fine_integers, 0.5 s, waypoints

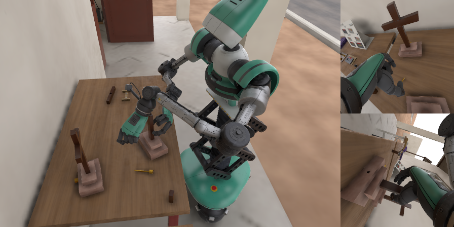R 473 97 111, 90 15 -40, -16 99 1, 35, tips 15 20 124, 24 71 125, 7 71 125, -10 43 57, -22 42 52. L 591 172 172, 2 -16 -99, -86 -50 6, 30, tips 16 -14 110, 16 -76 108, 6 -43 74, -10 -40 67, -21 -39 60. Base. Camera 675 824 855, -28 -71 -65, -93 36 0
47264,9679,11098,-1491,19824,1110,3524,1487,2048,12419,2395,7055,12540,658,7088,12535,-1027,4296,5735,-2218,4173,5198,59070,17194,17199,26086,-14918,1522,3036,1580,-1415,10962,1621,-7580,10811,606,-4322,7404,-971,-4033,6653,-2111,-3890,5960,0,0,0

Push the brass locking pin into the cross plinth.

45476,4159,12098,-1528,19892,1084,4597,1486,1648,12420,2393,7716,12498,654,7747,12495,-1025,4032,6400,-2097,3926,5915,54888,22530,6460,28619,-9292,3756,2222,1646,-2061,10598,1657,-7071,10768,606,-4422,7404,-979,-4044,6639,-2072,-3915,5989,-2,-2,1
